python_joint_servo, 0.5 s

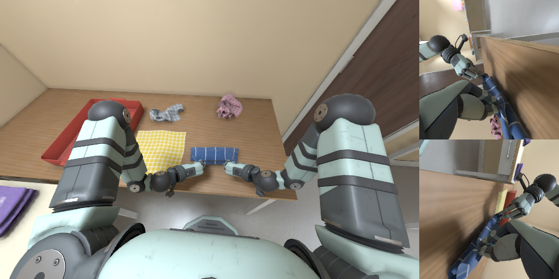R joints 111 7 -1 134 -63 39 -157, 404 -64 54, 74 7 -67, -11 99 -2, 0, tips 13 31 106, 20 40 105, 5 41 106, -9 36 47. L joints 100 15 -1 137 -81 40 -173, 391 78 53, 74 -5 -67, -4 99 -12, 0, tips 14 -35 105, 21 -43 106, 5 -39 104, -8 -36 47. Torso joints 717. Base. Head 5 55. Camera 127 6 639, 57 5 -82, 9 -100 0
right.servo_j([1.938, 0.129, -0.017, 2.339, -1.105, 0.681, -2.742])
right.gripper.move(0.000)
right.move_thumb(0.013, 0.031, 0.106)
right.move_index(0.020, 0.040, 0.105)
right.move_middle(0.005, 0.041, 0.106)
right.move_ring(-0.009, 0.036, 0.047)
left.servo_j([1.746, 0.258, -0.018, 2.390, -1.417, 0.692, -3.026])
left.gripper.move(0.000)
left.move_thumb(0.014, -0.035, 0.105)
left.move_index(0.021, -0.043, 0.106)
left.move_middle(0.005, -0.039, 0.104)
left.move_ring(-0.008, -0.036, 0.047)
torso.move(0.717)
base.move(0.000, 0.000, 0.000)
head.move(0.088, 0.961)

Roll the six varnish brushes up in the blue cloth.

right.servo_j([1.926, 0.139, -0.017, 2.351, -1.119, 0.684, -2.774])
right.move_thumb(0.013, 0.045, 0.102)
right.move_index(0.018, 0.035, 0.103)
right.move_middle(0.005, 0.035, 0.103)
right.move_ring(-0.009, 0.035, 0.047)
left.servo_j([1.738, 0.222, -0.049, 2.392, -1.472, 0.694, -3.035])
left.move_thumb(0.014, -0.046, 0.101)
left.move_index(0.019, -0.036, 0.104)
left.move_middle(0.005, -0.035, 0.103)
